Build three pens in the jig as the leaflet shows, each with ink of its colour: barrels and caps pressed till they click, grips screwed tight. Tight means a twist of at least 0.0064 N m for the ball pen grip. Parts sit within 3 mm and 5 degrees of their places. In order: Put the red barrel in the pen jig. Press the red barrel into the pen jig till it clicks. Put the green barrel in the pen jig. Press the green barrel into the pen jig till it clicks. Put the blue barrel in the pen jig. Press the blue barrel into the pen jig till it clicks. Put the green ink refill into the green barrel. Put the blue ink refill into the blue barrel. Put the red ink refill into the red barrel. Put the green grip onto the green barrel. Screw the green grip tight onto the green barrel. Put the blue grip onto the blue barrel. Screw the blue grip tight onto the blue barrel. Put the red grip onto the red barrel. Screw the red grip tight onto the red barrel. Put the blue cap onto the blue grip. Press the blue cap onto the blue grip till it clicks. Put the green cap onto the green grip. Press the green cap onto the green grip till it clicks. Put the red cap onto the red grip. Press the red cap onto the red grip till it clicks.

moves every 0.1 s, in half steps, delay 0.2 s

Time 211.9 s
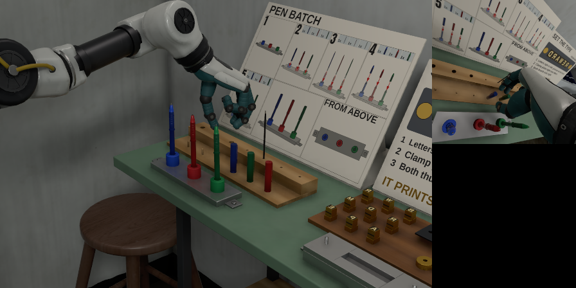C524 R506615540500600502593499536025t515527624i523567625m506567625r490540566l479539559e421572479

R504516502
hold
hold
hold
R497508501
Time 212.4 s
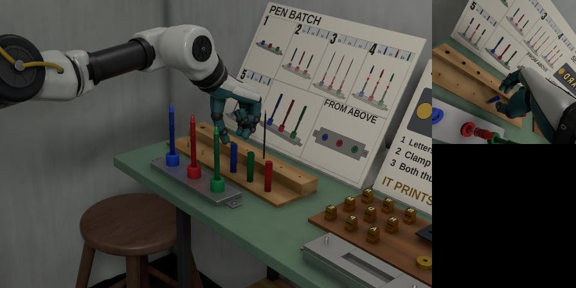C524 R510621541504600502580495560025t515527624i523567625m506567625r490540566l479539559e423570478

R498520499
R497528501
R498526499
R496516500
hold
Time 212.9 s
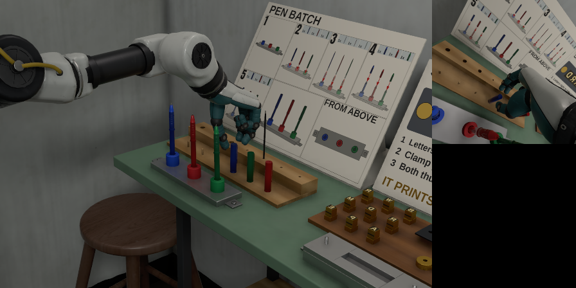C524 R509625541504600503580495560025t515527624i523567625m506567625r490540566l479539559e423571479

hold
R498496499
R498496499
Rt500504500i500497500m500495500
hold
Rt500504500i500497500m500495500
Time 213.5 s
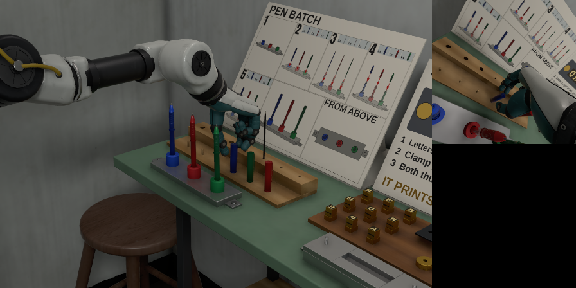C524 R509627541504600503580495560025t515527624i523567625m506567625r490540566l479539559e422571480

Rt500503500i500497500m500495500
Rt500503500i500497500m500495500
Rt500503500i500497500m500495500
Rt500503500i500497500m500495500
Rt500503500i500497500m500495500
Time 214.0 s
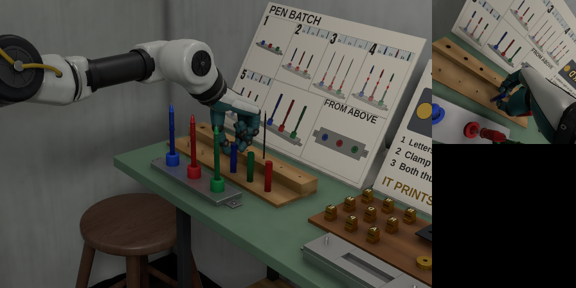C524 R509627541504600503580495560013t515533624i523562625m506559625r490540566l479539559e422571480

Rt500504500i500496500m500495500
Rt500499500m500499499
Ri500496500m500500499
Rt500505499i500500499m500497499
Rt501510497i500499499m500495498r500501498l500500498
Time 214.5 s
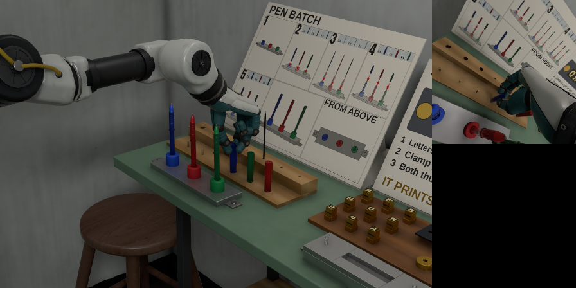C524 R509627541504600503580495560007t515534625i523558625m506554625r490540566l479539559e422571480

Rr500500497l501500497
R497484501
R496462500t500505499i499497499m500497499r500500497l501501497
R488440501500498500500i499496499r500500497
R474428503t499505499i499495499l500500498
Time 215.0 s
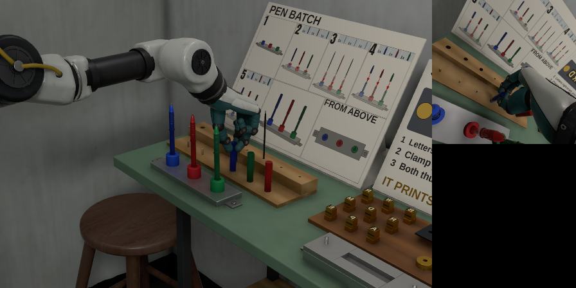C524 R509626541504600503580495560003t516538623i524559625m506552625r490540563l479539556e422571480

R456422510t499506498r500500497l500500498
R436418514t500508497l500501498
R422414516500498500500t500509497i499495498m499497499r500501497l500501498
R415412518
R416412518i499494498m500496499l500501499
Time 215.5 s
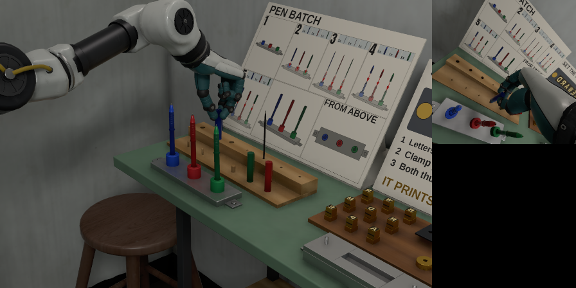C524 R500609543505600503580494560003t516537624i524559625m507552625r490540559l479540553e421572474

R421414518499498502500r499501499l500501499
R433436515
R450464512
R470490508r500501499
hold
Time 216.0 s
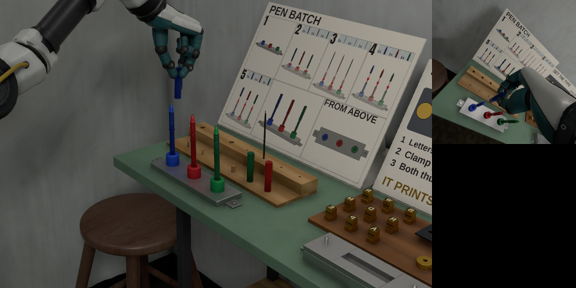C524 R482591546505600503579494561002t515538624i524558625m507551625r490542557l478541551e414576474

hold
hold
R497496501
hold
R496496503
hold
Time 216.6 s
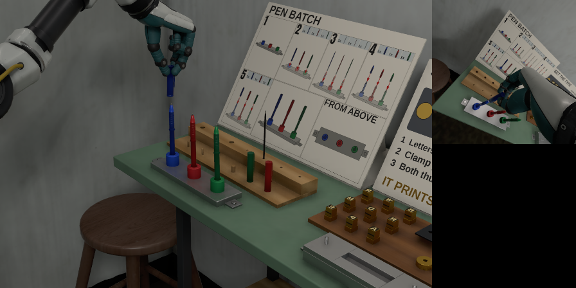C524 R480591547504600503579495562002t515538624i524558625m507551625r490542556l478542551e412577476

hold
hold
R493514501
R491528500
R492534498502498501500
R496526498t501508498i498493498r500501499
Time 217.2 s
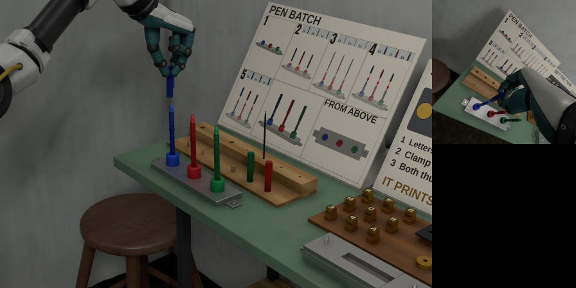C524 R479592547504600503579495562002t515538624i524558625m507551625r490542556l478542551e411577476

R499522497502500501500
R500526500501500503500i498492497m500501500
R503528499505500504500t502508498i498491497m499498499
R504534497506500507500
R502538496
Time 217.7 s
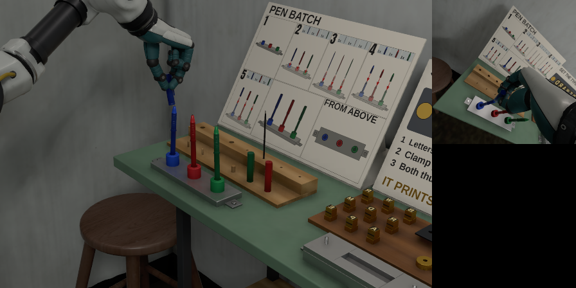C524 R479598547503600505578495562000t514538624i524559625m506548624r490543556l478542551e409578474

R501536498
R500528500t503507498i499492497
R497520501500500500500t503504499i499495498m501502501
Rt504505499i499494498r500500501l500500501
R497502501t504503499i499496499m501502501r500499502
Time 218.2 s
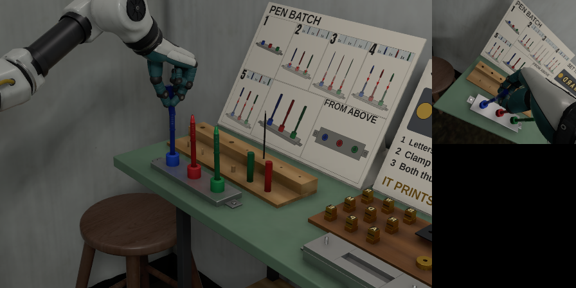C524 R480606547500600507578496562000t513538624i524558625m505546623r490543556l478542551e408578471

Rr500499503l501499502
Rt503505499i499494498
Rt502504499i499495498
Rl500500501
Rt501503499i499497499
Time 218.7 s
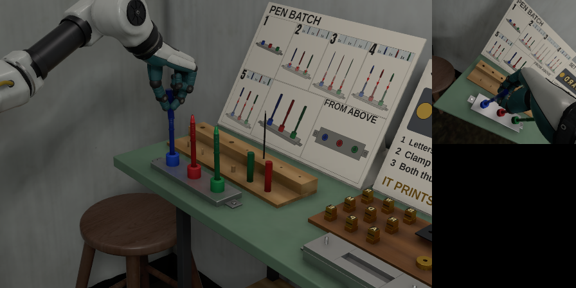C524 R480608547500600507578496562001t515537624i524559625m506548624r490542559l479541553e408579471

Rt501501500i500499500
Rt500499500i500501500m500501500l500500499
Rt500497500i500503500m500504500
Rt500495500i500505500m500506500
Rt500491500i500510500m500515501r500499503l500500502
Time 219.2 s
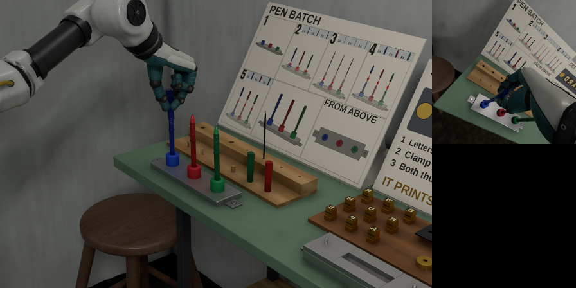C524 R480608547500600507578496562003t515536625i524560626m506549624r490542559l478541553e408579471

Rt500494500i500507500m500514501r500499505
Ri499502500m500510501l501498503
Ri499497500r500499503l501498503
Rr500500502l501499504
Rr500500502
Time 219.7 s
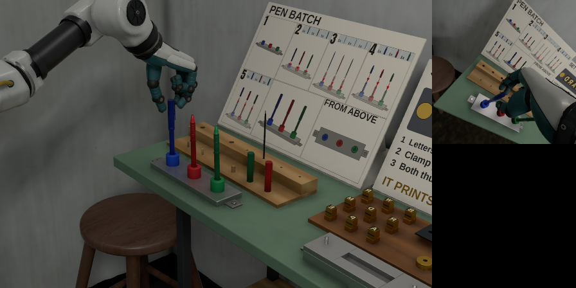C524 R480608547500600507578496562023t515529624i524568625m506565625r490541564l479539556e408579471

hold
Rl500500501
hold
hold
hold
hold
R498498499
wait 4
R498494499
R497488501
R497480501
R498472499
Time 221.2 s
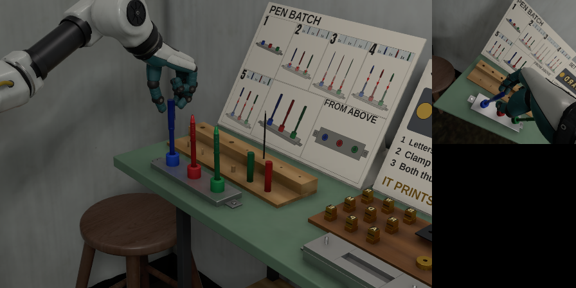C524 R480608547500600507578496562022t515528624i523565625m506565625r490541566l479539559e408578471

R495470496
R490474489
R486482482
R486494482
R491500487
